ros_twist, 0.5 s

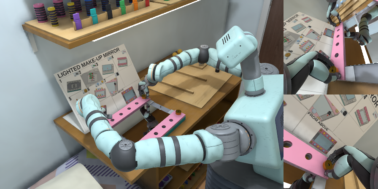R 635 -5 47, -1 0 -100, 94 -34 0, 21, tips 6 22 104, 18 57 105, 3 54 104. L 654 278 47, 0 0 -100, -56 83 0, 23, tips 19 -21 105, 17 -57 105, 3 -55 105. Base. Camera -13 803 754, 53 -64 -56, -79 -61 -5

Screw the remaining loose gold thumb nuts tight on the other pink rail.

right_twist: {linear: {x: -0.001, y: -0.001, z: 0.002}, angular: {x: 0.00, y: -0.01, z: 1.01}}
right_gripper: {position: 0.033}
right_thumb: {thumb_x: 0.010, thumb_y: -0.013, thumb_z: 0.002}
right_index: {index_x: 0.000, index_y: 0.010, index_z: 0.001}
right_middle: {middle_x: 0.000, middle_y: 0.014, middle_z: 0.003}
left_twist: {linear: {x: -0.001, y: -0.004, z: 0.000}, angular: {x: -0.02, y: 0.00, z: 0.89}}
left_gripper: {position: 0.033}
left_thumb: {thumb_x: -0.009, thumb_y: 0.012, thumb_z: 0.000}
left_index: {index_x: 0.000, index_y: -0.008, index_z: 0.000}
left_middle: {middle_x: 0.000, middle_y: -0.013, middle_z: 0.000}
cmd_vel: {linear: {x: 0.000, y: 0.000}, angular: {z: 0.000}}
